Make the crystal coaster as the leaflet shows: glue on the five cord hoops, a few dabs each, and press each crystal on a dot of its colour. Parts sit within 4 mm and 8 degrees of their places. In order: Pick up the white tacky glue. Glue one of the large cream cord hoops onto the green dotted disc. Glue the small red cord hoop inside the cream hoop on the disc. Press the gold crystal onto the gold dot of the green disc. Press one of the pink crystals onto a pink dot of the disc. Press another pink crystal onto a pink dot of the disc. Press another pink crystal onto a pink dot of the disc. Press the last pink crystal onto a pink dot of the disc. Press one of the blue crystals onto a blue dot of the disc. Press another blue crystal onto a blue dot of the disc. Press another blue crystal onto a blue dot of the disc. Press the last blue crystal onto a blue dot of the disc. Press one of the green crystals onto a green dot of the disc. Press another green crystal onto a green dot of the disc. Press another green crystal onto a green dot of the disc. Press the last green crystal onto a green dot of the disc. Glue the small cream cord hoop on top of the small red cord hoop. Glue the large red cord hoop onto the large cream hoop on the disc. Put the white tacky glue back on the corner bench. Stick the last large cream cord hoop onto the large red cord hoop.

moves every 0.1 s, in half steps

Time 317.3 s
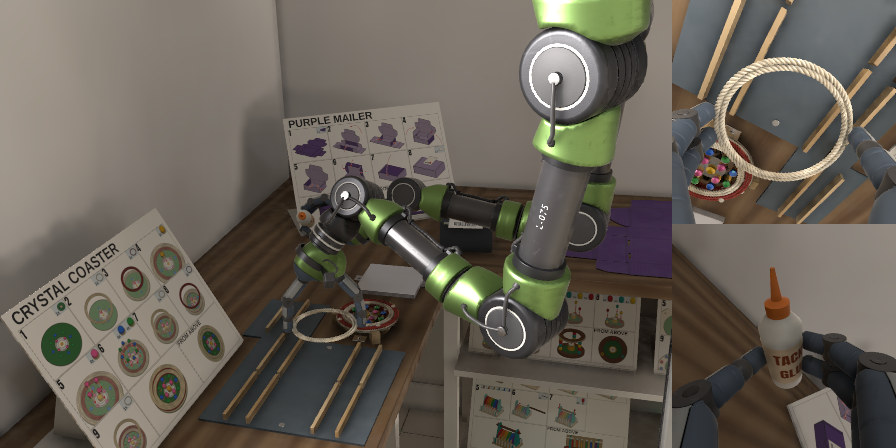C523 R473661650413506549523418552026t500478646i512521646m488521646e606647600 L486674562500600500401500485113t500565645i512435646m488435646e561646507

R487512552427540527500 L590498593
R488516556429542529500 L584500587
R495520563432542530500 L574500573
R502526566432544532500 L559500559
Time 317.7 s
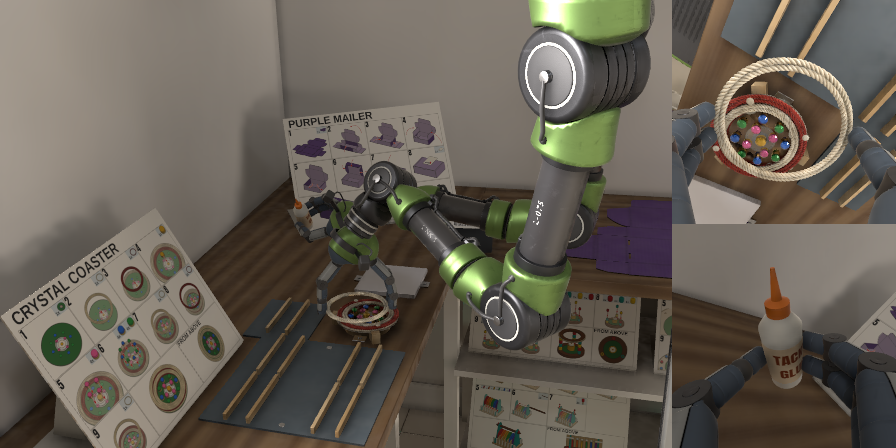C523 R471664660425517564549450571026t500478646i512521646m488521646e601647602 L500675577500600500401500485113t500565645i512435646m488435646e562646511

R510530570434544531500 L539498538
R515536569440542529500
R517538560451536524500
R517542547462528518500
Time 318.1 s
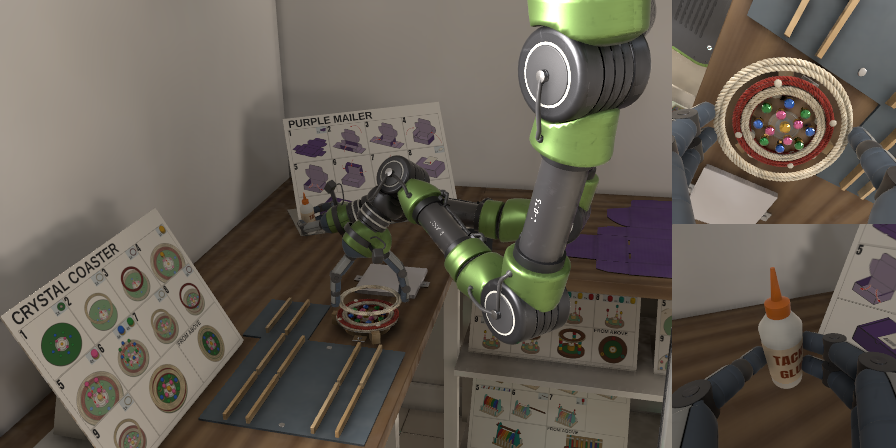C523 R474671672438530572572486568026t500478646i512521646m488521646e598646605 L504674582500600500401500485113t500565645i512435646m488435646e562645513

R512542530476520512500
R508542518486512509500
R505540509
R503538503
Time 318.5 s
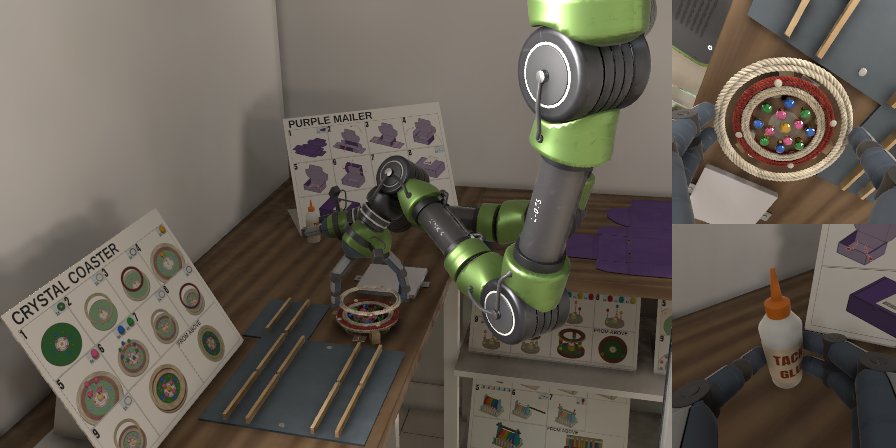C523 R475678677442535574579499562026t500478646i512521646m488521646e597646606 L504674582501600500401501485113t500565645i512435646m488435646e562645513

R502534499
R501530497
R501524497
R501518497
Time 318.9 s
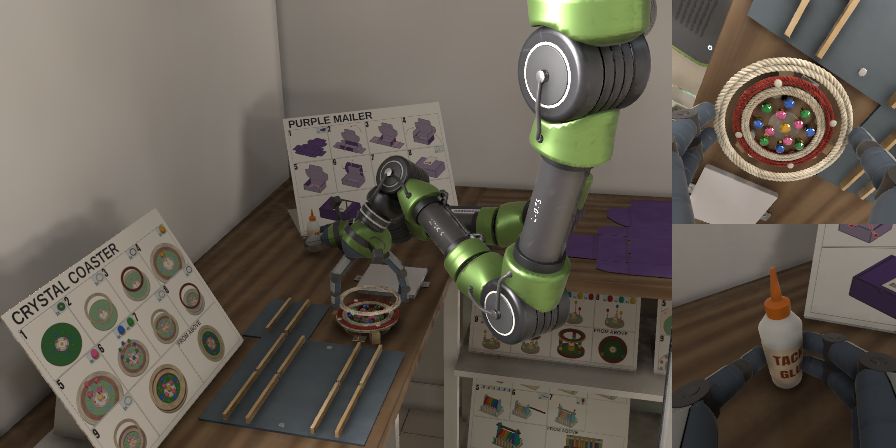C523 R475684677442535574579499562026t500478646i512521646m488521646e596645607 L504674582501600500401501485113t500565645i512435646m488435646e562645513

R501512497
hold
Rt500509497i500495499m500494499
hold
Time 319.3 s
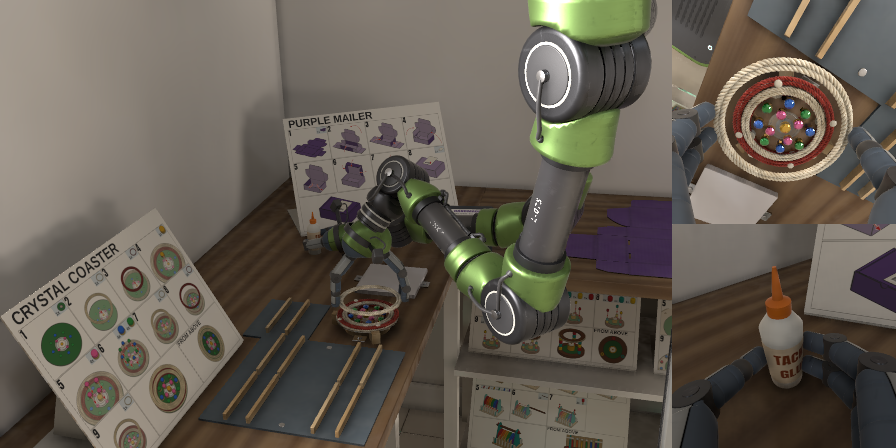C523 R475685677442535574579499562026t500478646i512521646m488521646e595645607 L504674582501600500401501485113t500565645i512435646m488435646e562645513

hold
L499512509
L495524518
L493532525
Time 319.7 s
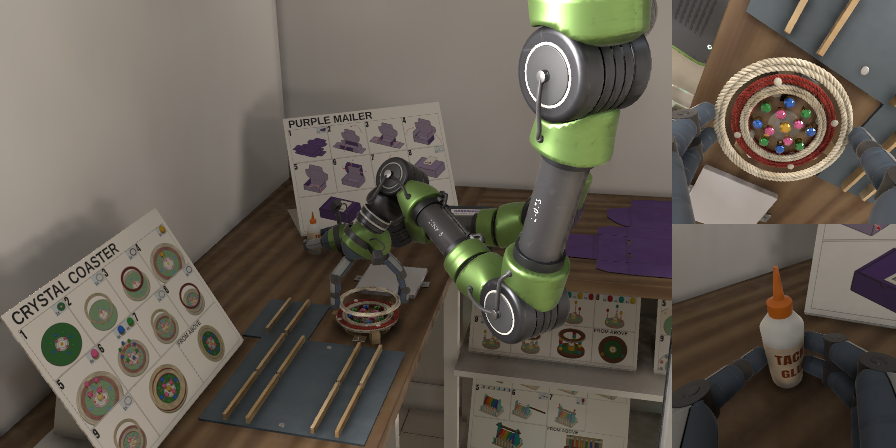C523 R475685677442535574579499562026t500479645i512522646m488522646e595645607 L504675583501600500401501485113t500565645i512435646m488435646e562645514

L493534525501500497500
L495528518
L499524509
L501516502
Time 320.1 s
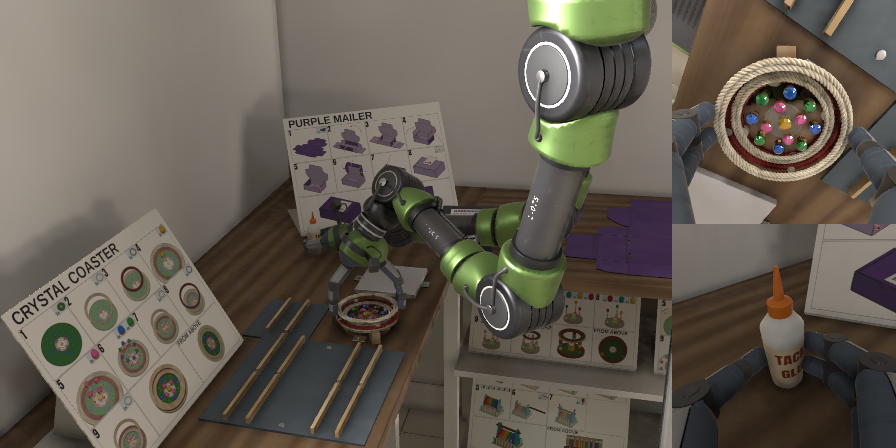C523 R475685677442535574579499562026t500479645i512522646m488522646e595645607 L503681587502600500401502485113t500565645i512435646m488435646e561645516

L502512499
L502508499501500502500
L502508499
L501506497
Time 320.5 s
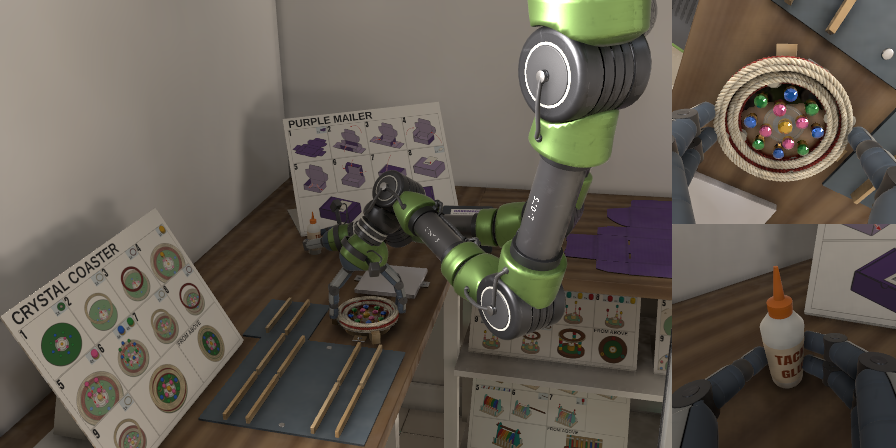C523 R475685677442535574579499562026t500479645i512522646m488522646e595645607 L503683587502600500401502485113t500565645i512435646m488435646e561645516

L501506497
L501506497
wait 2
Rt500504499i500497499m500496499 L501504497t500495501i500505501m500505501
Rt500499500i500499500m500499500 L501502497t500500501i500500501m500500501
Rt500498500i500502500m500502500 L501500497t500502500i500498500m500499500
Rt500497500i500503500m500503500 L501498497t500502500i500497500m500497500
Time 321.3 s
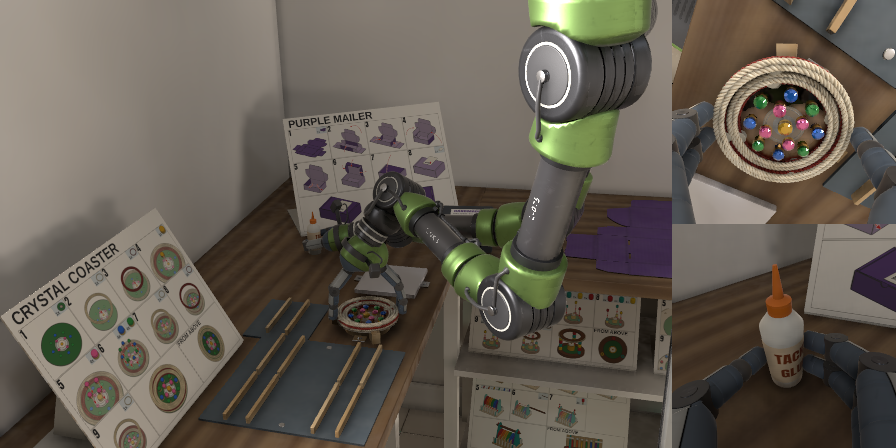C523 R475685677442535574579499562029t500477645i512523646m488523647e595645607 L503684587501600500401501485117t500567645i512433647m488433646e561645516

Rt500497500i500504500m500504500 L501492497t500503500i500496500m500496500
R505496494t500492500i500508500m500508500 L501486497t500508500i500493500m500493500
R524488469t500486500i500514500m500513500 L501478497
R541476445t500487500i500511500 L501468496
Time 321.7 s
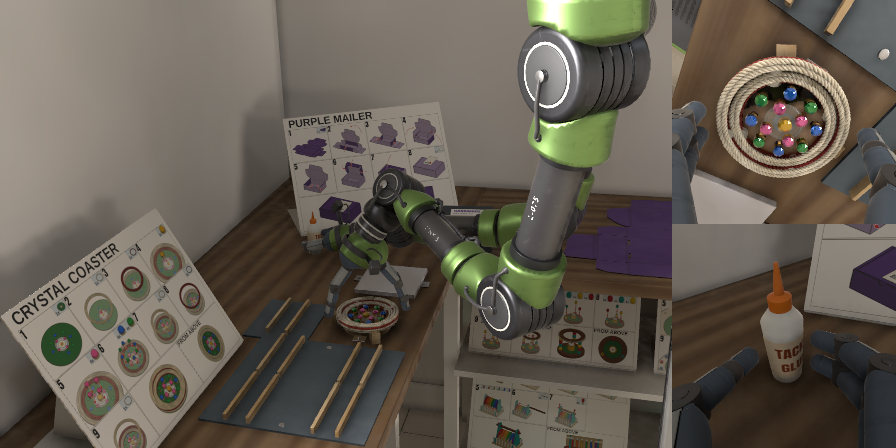C523 R476685676442535574579499562044t500469646i512531647m488530647e597646606 L503682587501600500401501485126t500574645i512427646m488426646e561645516

R546448439 L502454472
R539420450 L501442445
R525398467m500502500 L501438422
R519392479 L500438414
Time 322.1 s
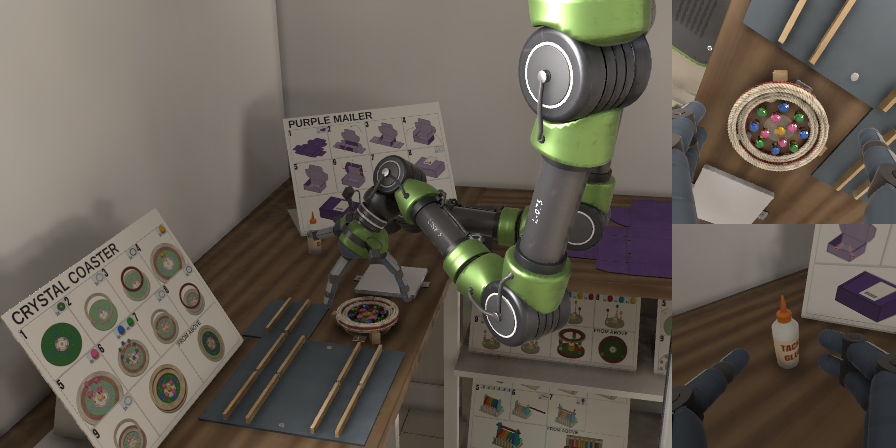C523 R483672667442535574578499562059t500461645i512537646m488537647e607647600 L503672578501600501401501485126t500575645i512426646m488426646e562646512

R512388486 L499440412
R511392488 L499444418
R508420491 L500450427
L502458439
